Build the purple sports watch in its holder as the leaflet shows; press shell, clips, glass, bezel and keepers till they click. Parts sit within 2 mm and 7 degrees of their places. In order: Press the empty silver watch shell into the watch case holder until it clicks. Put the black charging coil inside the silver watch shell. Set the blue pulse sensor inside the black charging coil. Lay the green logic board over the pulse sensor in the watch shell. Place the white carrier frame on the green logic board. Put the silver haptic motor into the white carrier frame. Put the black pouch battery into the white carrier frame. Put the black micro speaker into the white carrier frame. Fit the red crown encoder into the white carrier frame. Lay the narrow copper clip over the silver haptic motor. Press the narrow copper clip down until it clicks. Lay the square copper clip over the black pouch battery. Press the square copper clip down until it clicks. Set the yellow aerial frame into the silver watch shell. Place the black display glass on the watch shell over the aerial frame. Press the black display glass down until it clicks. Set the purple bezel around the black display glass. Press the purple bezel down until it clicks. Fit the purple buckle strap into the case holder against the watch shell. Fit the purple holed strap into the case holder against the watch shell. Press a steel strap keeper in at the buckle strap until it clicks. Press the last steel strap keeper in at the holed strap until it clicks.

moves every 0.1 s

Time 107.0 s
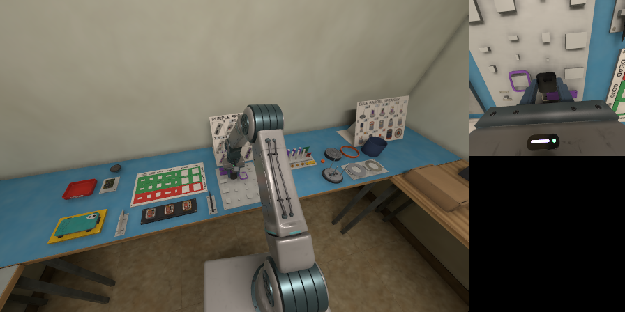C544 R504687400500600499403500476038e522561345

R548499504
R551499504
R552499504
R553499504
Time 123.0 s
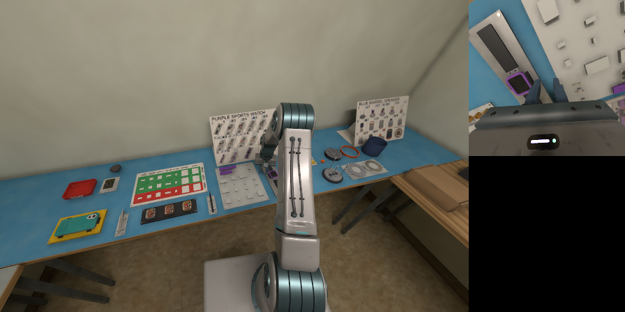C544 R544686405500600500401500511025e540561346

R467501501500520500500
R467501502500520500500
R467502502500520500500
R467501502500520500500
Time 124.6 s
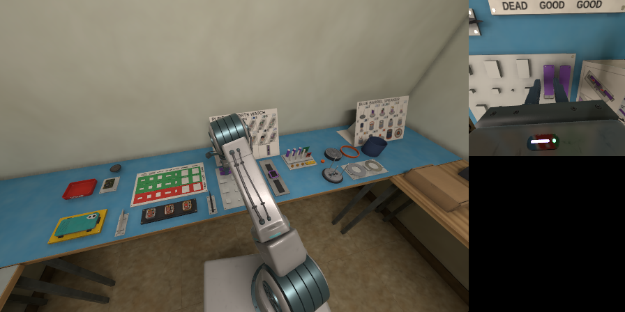C544 R490687408500600500472500596025e498570343

R494500500
hold
hold
R501503501
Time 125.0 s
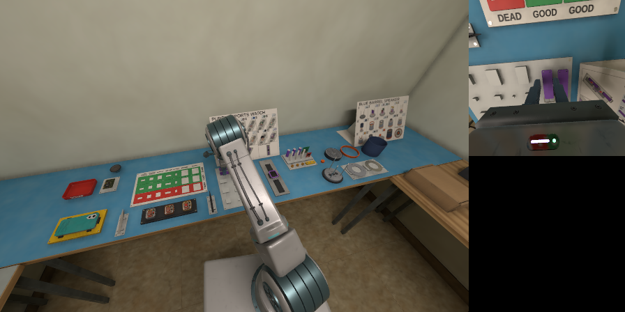C544 R488687408500600500476500597025e497570342

R501505501
R501505500
hold
R500503500
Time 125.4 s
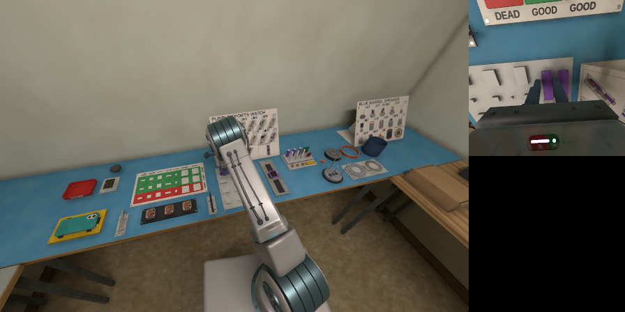C544 R489689408500600500476500597025e497571343

R500504500500500500493
R500504500
hold
hold
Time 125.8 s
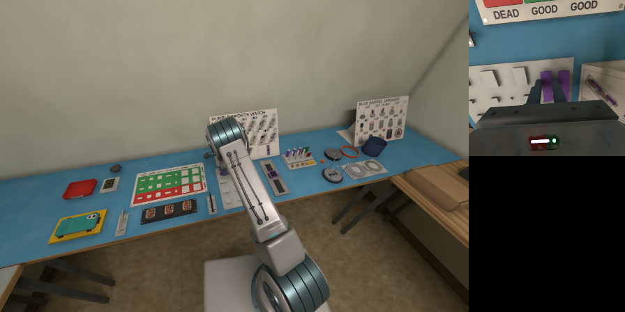C544 R489690408500600500476500597021e497572343

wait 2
R500494500
R500489500
R500489500
hold
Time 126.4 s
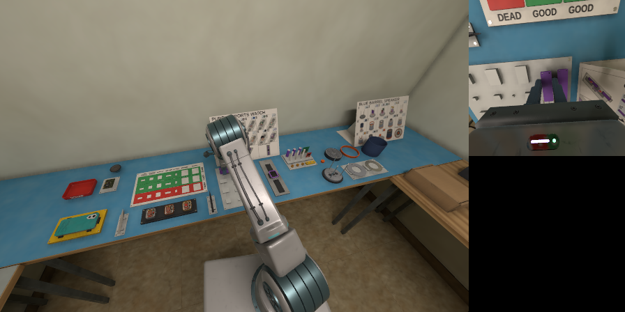C544 R489687408500600500476500597021e497570342

hold
hold
R511499502500492500500
R521499503500484500500
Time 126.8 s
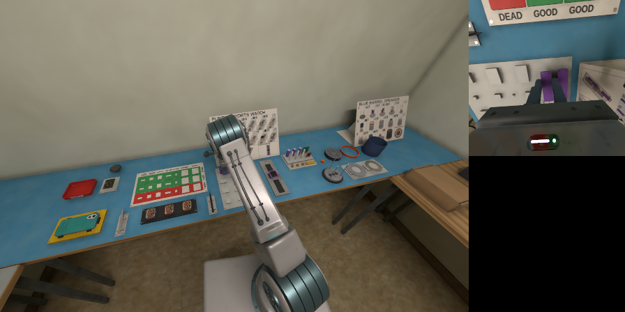C544 R490687408500600500472500596021e498570343

R529499504500481500500e525494508
R530499504500480500500
R531499504501480500500
R532499504500480500500
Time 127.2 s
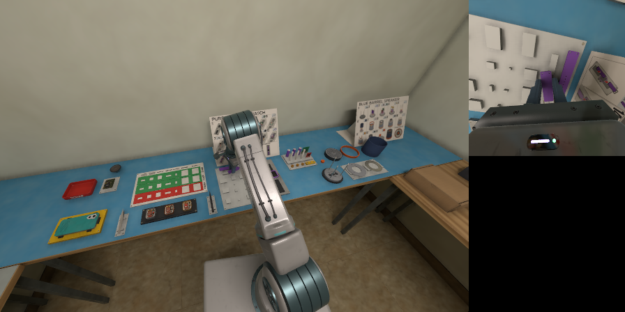C544 R502687410500600500447500585021e508567345

R532499504500480500500
R531499505500480500500
R531499504500481500500
R531498504500481500500
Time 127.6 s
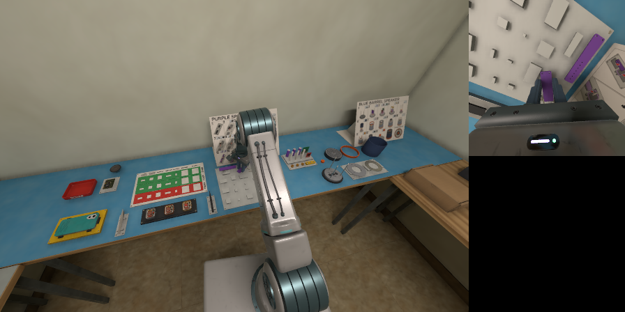C544 R515686411500600500425500566021e518566348

R532499504500480500500
R532499504500480500500
R532499504500480500500
R532499504500481500500
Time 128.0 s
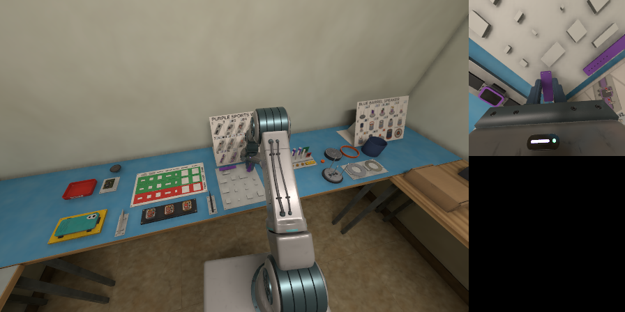C544 R528686413500600500410500543021e529566349

R532499504500480500500
R532499504500480499500
R531499504500480499500
R531500504500481500500
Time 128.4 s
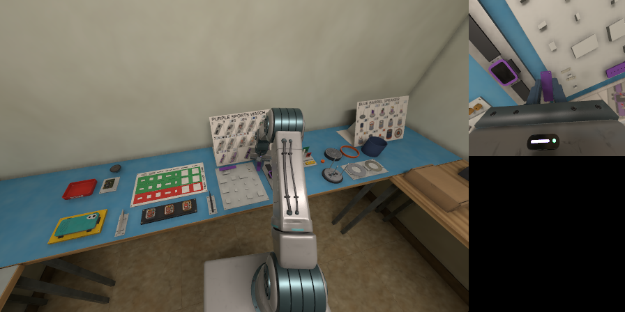C544 R541685415500600500401500515021e539567350

R531500504500481500500
R532500504500480500500
R529502504500480500500
R525504503500482500500
